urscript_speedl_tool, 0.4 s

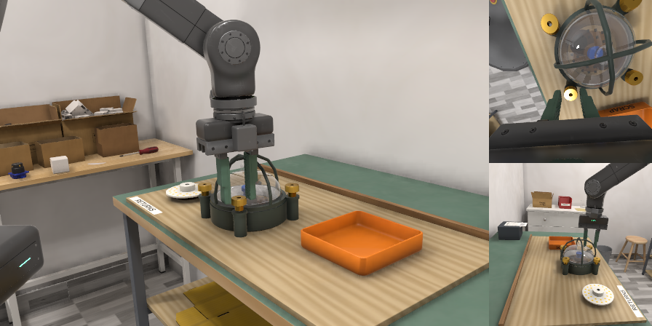R -20 218 677, 0 100 0, 91 0 41, 31. Camera 298, -1 24 97, 100 5 0

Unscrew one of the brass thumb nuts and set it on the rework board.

speedl(in_tool([0.000, 0.000, -0.022, -0.01, -0.02, 1.34]), a=5)
rq_move(182)
